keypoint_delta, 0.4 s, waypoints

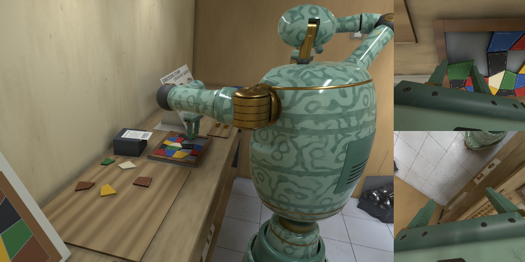R 477 274 1291, 0 100 0, -77 0 -64, 110. L 7 543 1208, 0 100 0, -50 0 -87, 50. Base. Camera 585, 2 40 92, 100 -4 0

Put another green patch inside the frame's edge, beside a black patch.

R500500500 L501503499502500504497500496
